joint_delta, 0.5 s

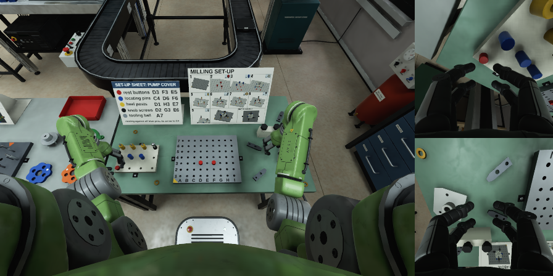R joints 16 -23 64 68 126 140 20, 438 -299 122, 0 0 -100, 0 100 0, 34, tips 18 -25 146, 18 25 147, -18 25 147, -18 -25 147. L joints 38 -5 68 23 130 136 -138, 375 423 67, -26 -22 -94, 65 -76 0, 31, tips 18 24 147, 18 -23 147, -18 -24 147, -18 24 147. Torso joints 832. Base. Head 0 60. Camera 100 1 812, 50 0 -87, 0 -100 0

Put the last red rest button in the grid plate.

R500500500500500500500501t500500500i500500500m500500500r500500500 L501510456514524465523501t500500500i500500500m500499500r500501500 B500500500 E500500
